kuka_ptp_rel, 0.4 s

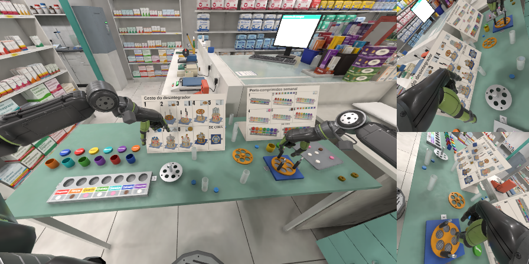R joints 77 54 -73 72 112 -71 -58, 548 -293 112, 1 1 -100, 34 94 1, 17, tips 15 24 124, 15 69 125, 6 44 75, -10 40 66, -22 39 59. L joints 95 72 -83 116 90 -63 11, 453 250 203, 0 0 -100, -82 58 0, 65, tips 15 7 124, 15 -101 125, 6 -43 74, -10 -40 66, -21 -39 59. Torso joints 457. Base. Camera 105 15 554, 74 14 -65, 19 -98 0

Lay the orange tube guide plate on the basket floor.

R: PTP_REL {A1 0.68, A2 -8.88, A3 -4.36, A4 2.06, A5 -6.90, A6 9.40, A7 15.17}
R: GRIP(16.9)
L: PTP_REL {A1 -0.03, A2 0.17, A3 -0.01, A4 0.30, A5 -0.11, A6 0.08, A7 0.13}
L: GRIP(63.9)
SET_torso({t1 0.8})
